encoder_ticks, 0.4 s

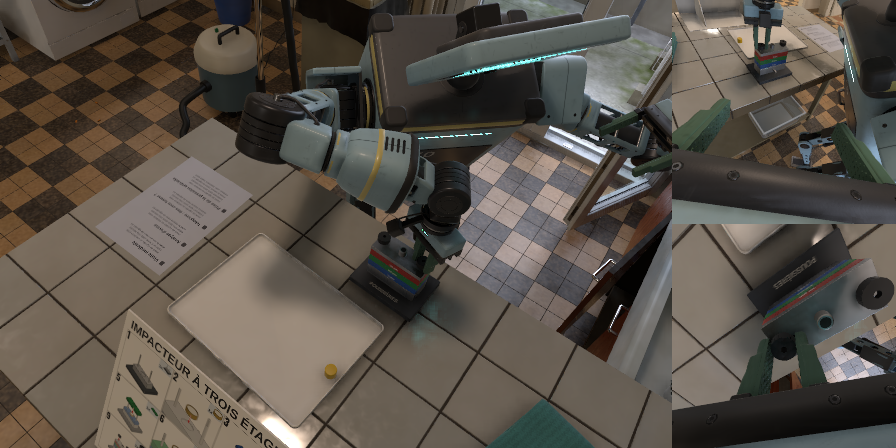R joints 155 32 -112 114 -62 78 141, 427 -124 131, 0 0 -100, -93 -36 0, 25. L joints 60 64 20 123 -40 92 -25, 316 283 286, 5 -89 -45, -100 -4 -3, 110. Torso joints 390. Base. Camera 949 -439 950, -60 15 -78, 16 98 6
3815,2411,769,3345,1344,2932,3657,25,2731,2776,2271,3445,1591,3091,1760,110,390,0,0,2048

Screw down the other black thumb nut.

3815,2414,769,3350,1341,2928,3660,16,2732,2776,2270,3445,1591,3090,1760,110,390,0,0,2048
